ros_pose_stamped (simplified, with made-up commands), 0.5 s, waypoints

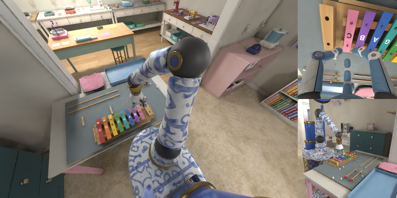R 406 4 106, 7 0 -100, 35 94 3, 30, tips 0 -23 146, 19 11 147, -20 11 147. Base. Camera 6 117 720, 53 -27 -80, -46 -89 0
pose: {position: {x: 0.4055, y: 0.0038, z: 0.1064}, orientation: {x: 0.178, y: 0.984, z: 0.008, w: 0.032}}
gripper: {position: 0.0297}
thumb: {thumb_x: 0.0000, thumb_y: -0.0232, thumb_z: 0.1462}
index: {index_x: 0.0195, index_y: 0.0113, index_z: 0.1466}
middle: {middle_x: -0.0198, middle_y: 0.0113, middle_z: 0.1468}
base: {forward: 0.0000, left: 0.0000, turn_left: 0.000}

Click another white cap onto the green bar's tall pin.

pose: {position: {x: 0.4056, y: 0.0042, z: 0.1063}, orientation: {x: 0.178, y: 0.984, z: 0.008, w: 0.032}}
gripper: {position: 0.0296}
thumb: {thumb_x: 0.0000, thumb_y: -0.0225, thumb_z: 0.1462}
index: {index_x: 0.0196, index_y: 0.0113, index_z: 0.1465}
middle: {middle_x: -0.0207, middle_y: 0.0111, middle_z: 0.1468}
base: {forward: -0.0014, left: -0.0765, turn_left: 0.000}
